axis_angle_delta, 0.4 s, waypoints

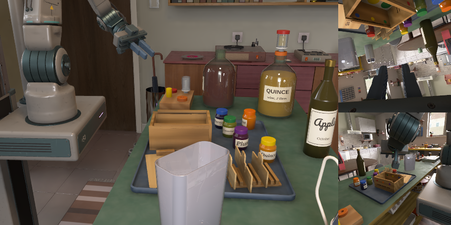R 340 163 276, 69 -56 -46, 68 72 14, 22. Camera 478 -916 466, -6 94 -35, 100 6 -1

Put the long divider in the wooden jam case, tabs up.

position: 10.3 -11.8 -5.2; rotation: 0.74 0.48 -0.47 27.9
